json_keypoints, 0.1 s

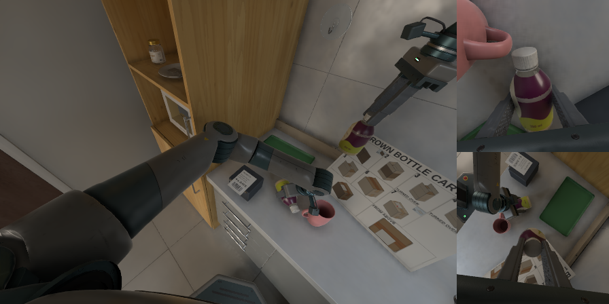R 621 -314 419, 2 19 -98, 99 -11 0, 32. L 561 -164 22, 34 15 -93, -40 91 0, 64. Base. Head 12 46. Camera 136 13 695, 68 14 -72, 21 -98 0
{"right": {"points": [617.9, -337.1, 536.4, 594.8, -311.4, 418.6, 646.3, -317.1, 418.7]}, "left": {"points": [520.2, -182.0, 133.2, 543.8, -125.2, 21.8, 578.0, -202.5, 21.7]}, "base": [0.0, 0.0, 0.000], "head": [0.208, 0.803]}

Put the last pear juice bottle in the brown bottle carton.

{"right": {"points": [617.7, -337.1, 537.7, 610.5, -313.1, 419.9, 630.4, -315.3, 420.0]}, "left": {"points": [521.1, -182.0, 135.0, 546.6, -129.6, 23.7, 576.7, -197.7, 23.5]}, "base": [-0.1, -0.1, 0.000]}
